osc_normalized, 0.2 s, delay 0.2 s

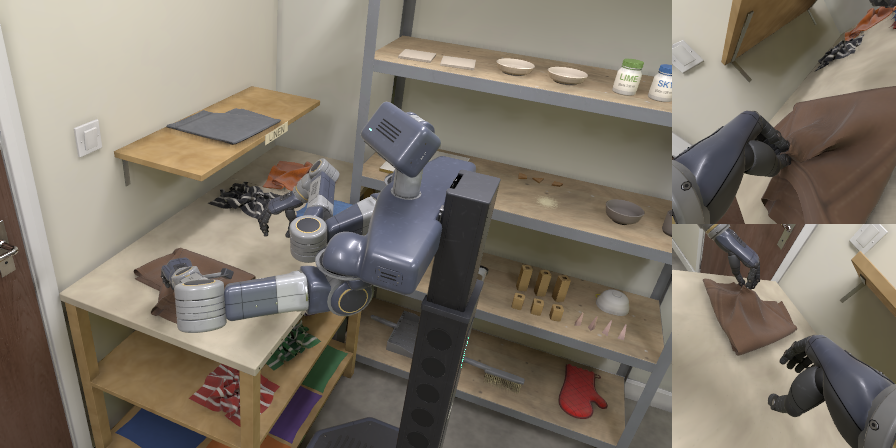R 453 -173 935, 8 4 -100, 89 45 9, 50, tips 15 14 125, 21 79 126, 4 79 125, -13 80 122, -27 82 110. L 595 100 863, 31 -28 -91, -69 60 -42, 0, tips 11 -40 124, 22 -49 125, 1 -53 127, -13 -47 122, -28 -49 109. Base. Camera -247 1123 1837, 32 -80 -50, -91 -41 7

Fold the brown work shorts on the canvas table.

[0.000, 0.000, 0.000, 0.000, 0.000, 0.000, -0.04, 0.000, 0.000, 0.000, 0.000, 0.000, 0.000, 0.000, 0.000, 0.000, 0.000, 0.000, 0.000, 0.000, 0.000, 0.000, 0.009, -0.009, -0.016, 0.031, 0.016, 0.040, 1.00, 0.000, 0.000, 0.000, 0.000, 0.000, 0.000, 0.000, 0.000, 0.000, 0.000, 0.000, 0.000, 0.000, 0.000, 0.000, 0.000, 0.000, 0.000]
